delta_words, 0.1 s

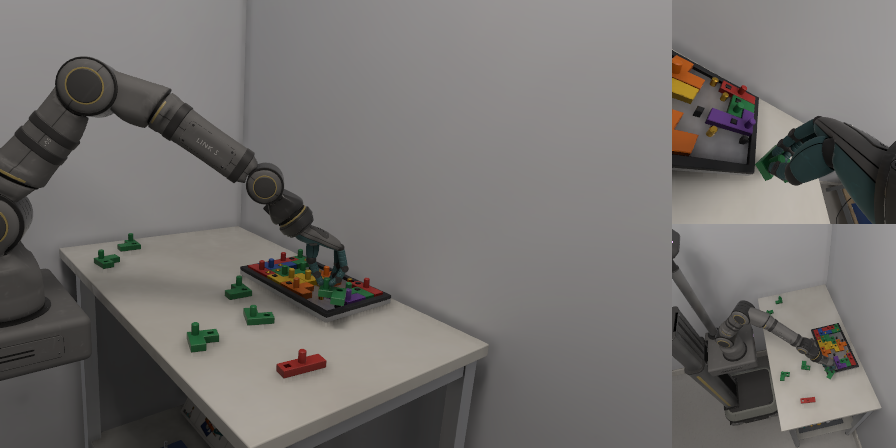R 5 347 932, 7 100 0, 99 -7 14, 7, tips 13 31 104, 20 50 105, 6 51 105. Base. Camera 435, 2 25 97, 100 -7 0

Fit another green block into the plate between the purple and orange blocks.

R left 14 up 2 away 40 ccw 24 close 7t500505498i500498500m500497499 B500500500
